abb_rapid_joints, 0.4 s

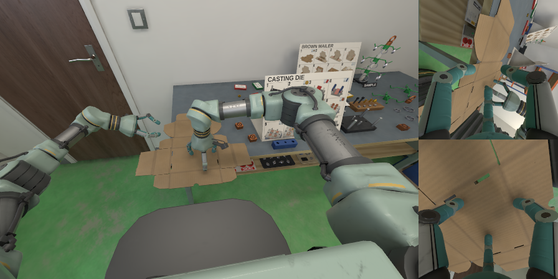R joints 86 18 -101 95 -123 93 111, 484 -37 23, 0 0 -100, -49 87 0, 98, tips 0 -57 147, 50 29 146, -49 29 147. L joints 64 38 -66 60 -75 74 -57, 632 168 69, 16 -84 -52, 73 -25 63, 53, tips 0 34 147, 30 -17 147, -30 -17 147. Torso joints 327. Base. Head -8 48. Camera 105 -9 560, 66 -9 -75, -14 -99 0
T_ROB_R: MoveAbsJ [86.1,17.5,-101.1,95.5,-123.3,93.4,111.4], vmax, fine, tool0;
T_ROB_R: g_MoveTo 98.2;
T_ROB_R: Set_thumb [0.0,-57.0,146.8];
T_ROB_R: Set_index [50.0,28.6,146.5];
T_ROB_R: Set_middle [-48.9,28.7,146.6];
T_ROB_L: MoveAbsJ [63.7,38.4,-66.0,59.6,-74.8,74.5,-57.3], vmax, fine, tool0;
T_ROB_L: g_MoveTo 53.0;
T_ROB_L: Set_thumb [0.0,34.4,146.5];
T_ROB_L: Set_index [30.0,-17.4,147.0];
T_ROB_L: Set_middle [-29.8,-17.1,146.8];
Set_torso [327.5];
Set_base [0.0,0.0,0.0];
Set_head [-8.0,47.9];

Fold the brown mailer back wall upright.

T_ROB_R: MoveAbsJ [84.8,17.4,-101.6,95.4,-125.0,92.1,112.5], vmax, fine, tool0;
T_ROB_R: g_MoveTo 95.7;
T_ROB_R: Set_thumb [0.0,-59.1,146.8];
T_ROB_R: Set_index [46.4,26.5,147.2];
T_ROB_R: Set_middle [-45.7,26.6,147.3];
T_ROB_L: MoveAbsJ [62.5,35.6,-65.7,53.7,-73.7,76.9,-65.6], vmax, fine, tool0;
T_ROB_L: g_MoveTo 53.3;
T_ROB_L: Set_thumb [0.0,34.7,146.6];
T_ROB_L: Set_index [29.8,-17.4,147.1];
T_ROB_L: Set_middle [-30.2,-17.1,146.8];
Set_base [0.2,0.0,0.0];
